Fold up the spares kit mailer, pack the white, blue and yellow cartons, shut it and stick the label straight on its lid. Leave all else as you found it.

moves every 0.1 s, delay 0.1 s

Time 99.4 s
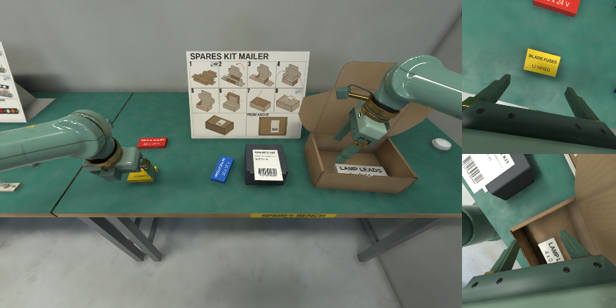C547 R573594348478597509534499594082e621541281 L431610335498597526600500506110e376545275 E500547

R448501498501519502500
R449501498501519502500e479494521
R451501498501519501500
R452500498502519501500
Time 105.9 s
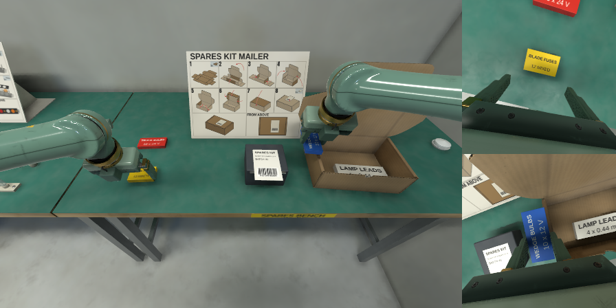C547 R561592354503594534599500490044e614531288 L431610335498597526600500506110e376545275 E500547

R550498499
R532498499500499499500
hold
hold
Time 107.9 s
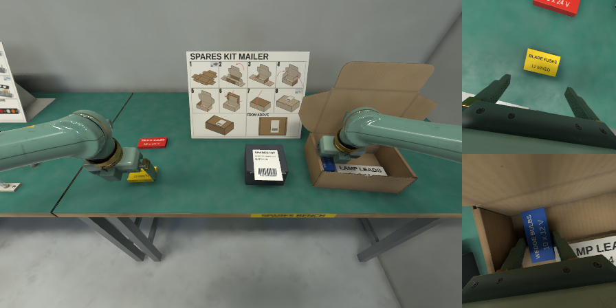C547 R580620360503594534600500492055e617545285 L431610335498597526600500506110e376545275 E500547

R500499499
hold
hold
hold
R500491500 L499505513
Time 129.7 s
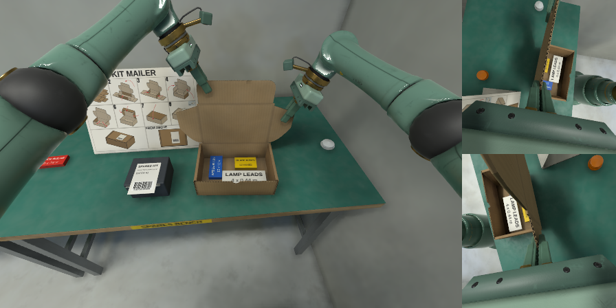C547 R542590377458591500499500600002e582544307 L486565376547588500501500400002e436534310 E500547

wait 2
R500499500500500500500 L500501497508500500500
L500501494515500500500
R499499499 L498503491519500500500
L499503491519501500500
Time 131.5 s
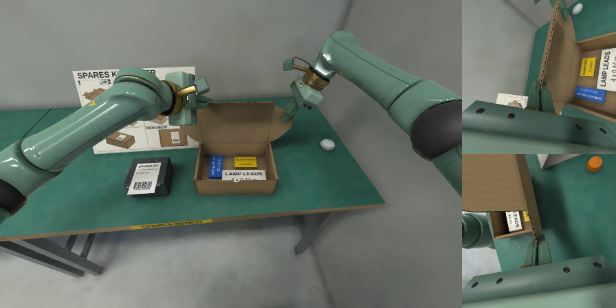C547 R542590377458591501499499600002e582544307 L486569368546548574501584445002e401567292 E500547

L499509497519500501500
L499509497519500500500
L499509498519500500500
L499509499518500501500
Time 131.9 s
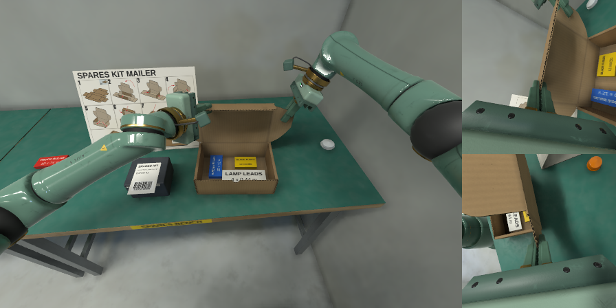C547 R542590377458591501499499600002e582544307 L486572366546525585501596472002e400578284 E500547

L500509500518500501500
L500509500519500500500
L499509500519499500500
L499508499518499500500
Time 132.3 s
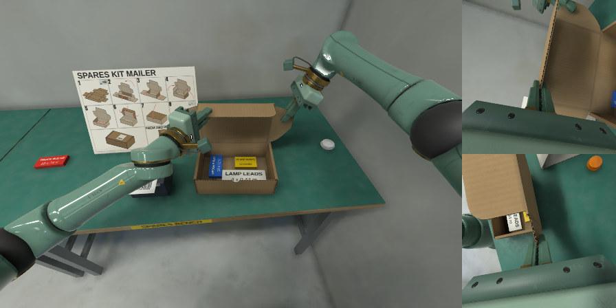C547 R542590377458591500499499600002e582544307 L486575366547500588501600500002e402590276 E500547

L500506499512499501500
L500504499504499501534
L499500500497499500500
L499499500493500500500
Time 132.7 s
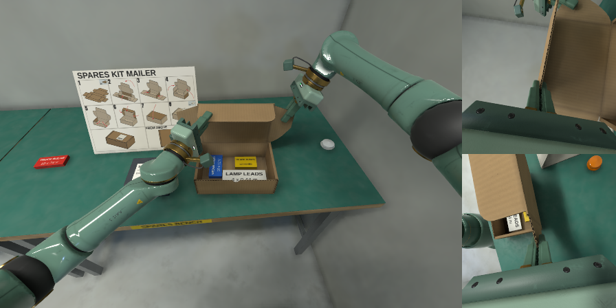C547 R542590377458591501499499600002e583544307 L486577366547484587500598518002e408599268 E500547

L499498500491500500500
L499497499490500500500
L495493491487500500500
L490490482484500500500
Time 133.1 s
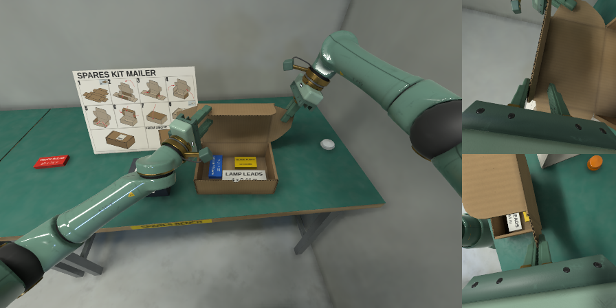C547 R542590377458591500499499600002e582544307 L486576366546495588500600506037e404593273 E500547

L487487477482500500500
L487487477480500500500
L487489485480500501500
L486491496481500501500
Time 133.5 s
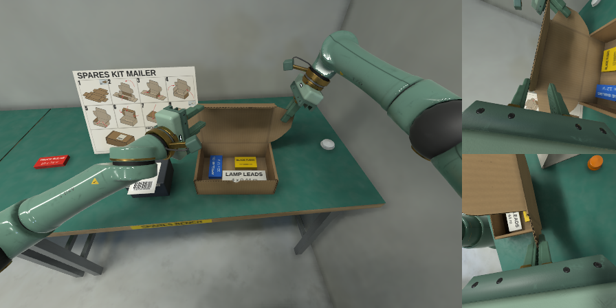C547 R542590377458591500499500600002e582544307 L481572358546517587501598481036e394582276 E500547

L485492503481500501500
L485492504480499500500
L485492504480499500500
L485493504480500501500
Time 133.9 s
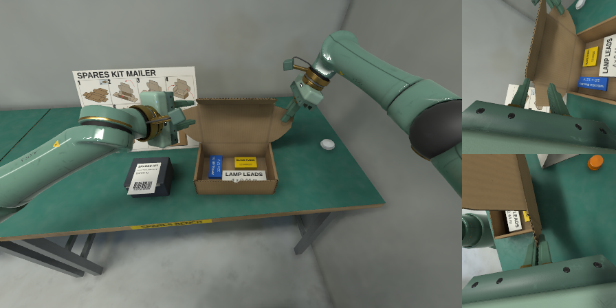C547 R542590377458591500499500600002e582544307 L475569357545541579500589454036e389570281 E500547

L485493504480500501500
L485493504480500501500
L486495505480499500500
L487497506480499500500
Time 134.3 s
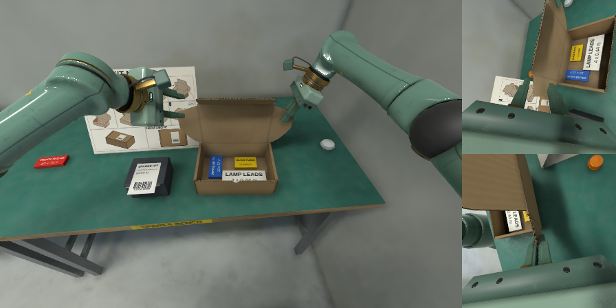C547 R542590377458591500499500600002e582544307 L468566360544562565499573431036e388558286 E500547

L490501509481500500500
L493506512481500500500
L494510515481500501500
L494509516481500501500
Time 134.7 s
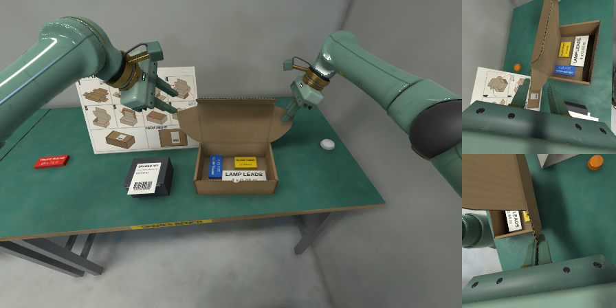C547 R542590377458591500499500600002e582544307 L464567364544578545500550414036e391551291 E500547

L493509515481499501500
L493509515481499501500
L493510515481499501500
L494510516481499501500
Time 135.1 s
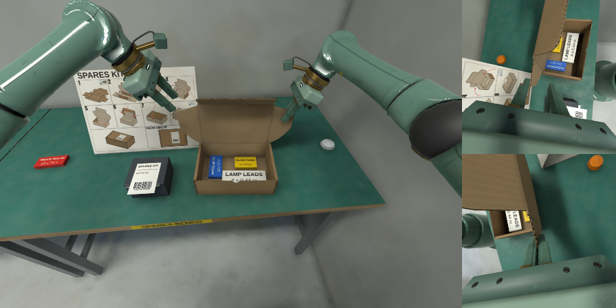C547 R542590377458591500499500600002e582544307 L461571370543588522500524403036e402546299 E500547

L497513513485499500500
L502517509490499500500
L507523504495499501500
L511527501
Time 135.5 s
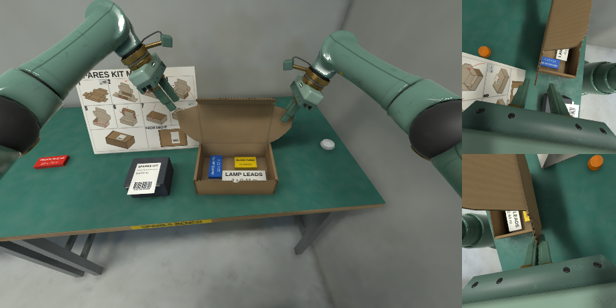C547 R542590377458591500499500600002e582544307 L460577376543590501500501400036e417541306 E500547

L512529500
L513527499
L508517499
L503507499500500500500
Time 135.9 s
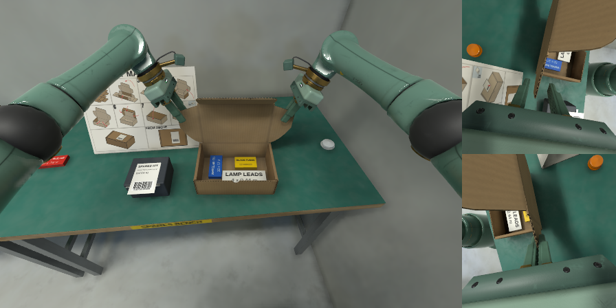C547 R542590377458591500499500600002e582544307 L465588376542591500501500400036e421547307 E500547

hold
L500499500500500500474
hold
L500499499
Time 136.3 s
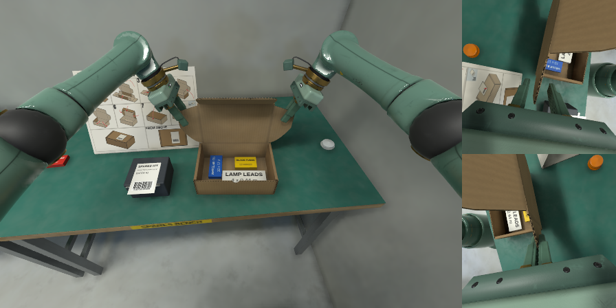C547 R542590377458591500499500600002e582544307 L466590376542591500501500400035e422548307 E500547

hold
hold
hold
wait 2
R500499499500500500506 L500499500500500500497
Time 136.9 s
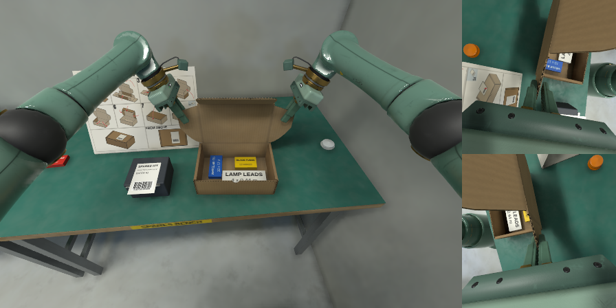C547 R542590377458591500499500600002e582544307 L466590376542591500501500400010e421548307 E500547

hold
L500499499500500500497
hold
hold
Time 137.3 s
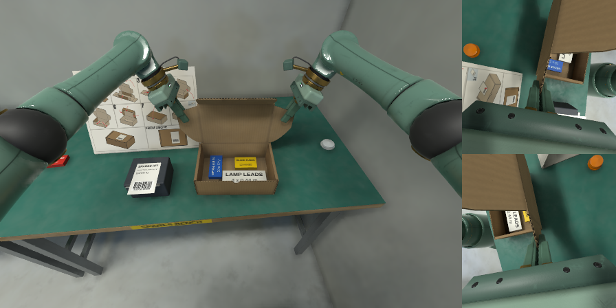C547 R542590377458591500499500600002e582544307 L466590376542591500501500400003e422548307 E500547

hold
R499499497501508501500e517499495 L501499497501492499500
R498499494501516502500 L502499493501484499500
R498499491501520503500 L503500491501480498500
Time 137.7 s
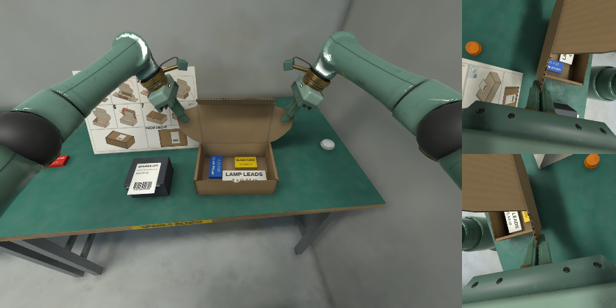C547 R542590377458591504507499600003e584544306 L466590376542590504508501400003e419549306 E500547

R497499492501520503500 L503500491501480498500
R497500492501519503500 L503500492501481497500e476503490
R496499492501519503500 L503500492501481497500
R496499492501520503500 L503500492500480497500
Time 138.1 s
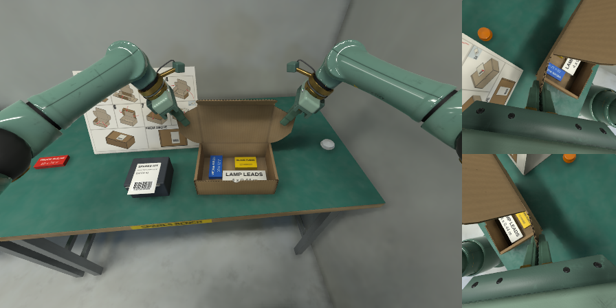C547 R541590374458589518535498594003e597545301 L467590373542589518536502407003e408552301 E500547

R496499493501520503500 L504500492500480497500
R496500493502519503500 L504500493501480497500
R495500494502519503500 L505500494502481497500
R495500494503519503500e509494494 L506500494503481497500
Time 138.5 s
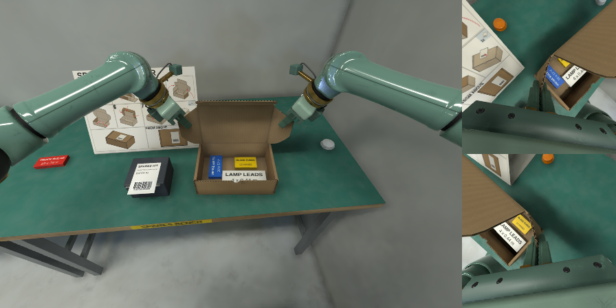C547 R539590371463587532560497580003e604544297 L468590370537587532561503421003e401552298 E500547

R494500494503519503500 L506501494503481497500
R494499494503519504500 L506501494503481497500
R494499494503519504500 L506500494503481497500
R494499495503519503500 L506500494503481497500
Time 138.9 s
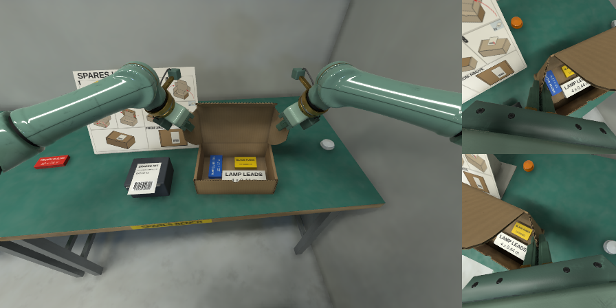C547 R538591368470584545580496559003e607542295 L470591368529584545581504442003e399552296 E500547

R493500495503519503500 L506500495503481497500
R493500495502519503500 L506501496502481497500
R493500496502519503500 L507501496502481497500
R493500497503519503500 L507501497503481498500
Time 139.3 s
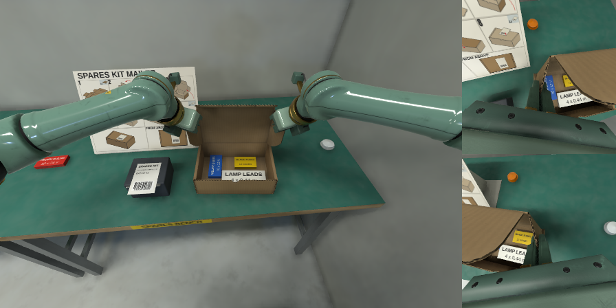C547 R535591366482581555594497534003e606542296 L473591366517582555594502467003e400553297 E500547

R492500497503519502500 L507501497503481498500
R492500496503519502500 L508501497503481498500
R492501495503518502500 L508501495503482498500
R493503492506514500500 L507504492506486500506
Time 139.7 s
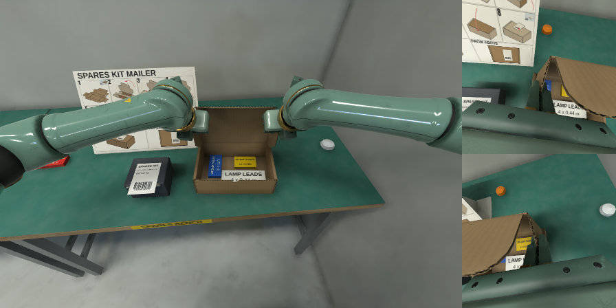C547 R533591365495578562600502506003e601542299 L475591364505579562600498495003e406553300 E500547

R493506489510510498506 L506507489511490502500
R495510485515506496500 L505511485515494504500
R495513483517503495500e494516502 L505514483517497506506
R496518482518501494506e492521501 L505519482518499507500
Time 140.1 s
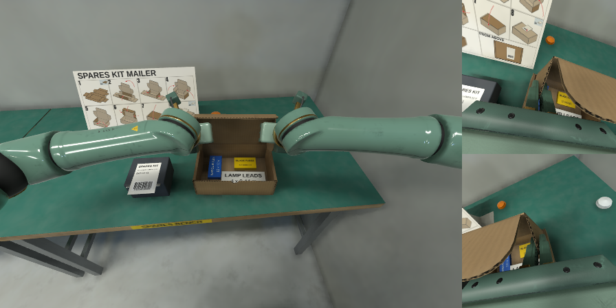C547 R532594361499565576600507495005e601546299 L476594360500565576599492507005e406558299 E500547

R496522483517502494500e489527501 L504522483517499506500
R496525485516502495500e487532500 L504526485516498506500
R496528487516502496500e486535498 L504528487516497505500
R496530490516502496500e484537496 L504530490516497505500
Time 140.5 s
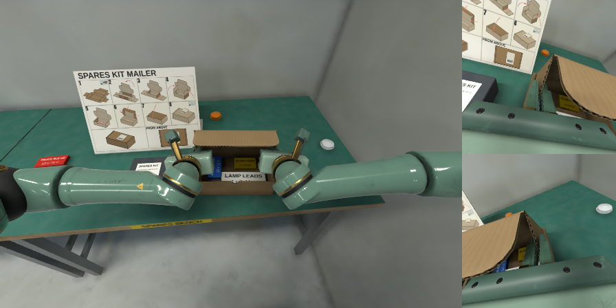C547 R532600354500540592600508497005e601556297 L476601353500540592600491504005e404567295 E500547

R496529492515502497500e484534495 L503529492515498504521
R496520494509501497500 L503520495508499503500
R498510498502501498500 L501508499
hold
